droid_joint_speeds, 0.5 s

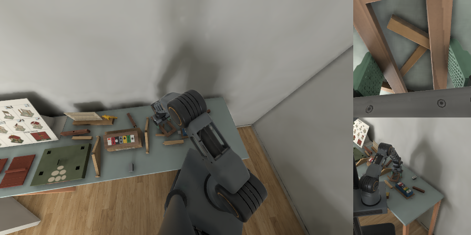R joints -60 58 86 0 37 -3, 313 440 23, -1 -1 -100, 90 -45 0, 83. Torso joints 565. Base. Head 24 61. Camera 0 193 775, 45 20 -87, 40 -92 0

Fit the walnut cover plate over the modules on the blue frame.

[0.01, -0.23, 0.10, 0.00, 0.13, -0.02, 0.22, 0.000, 0.000, 0.000, 0.000, 0.00, 0.00]
